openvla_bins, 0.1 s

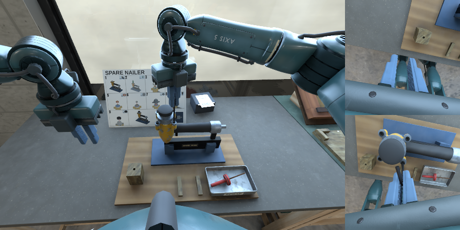R 4 -40 453, 0 75 67, 90 -29 33, 4. L -218 61 383, 1 73 68, 100 -3 3, 19. Base. Head -3 42. Camera 591, 0 -74 -67

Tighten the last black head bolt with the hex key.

128 129 129 128 123 122 1 128 128 128 128 128 128 45 128 128 128 128 128
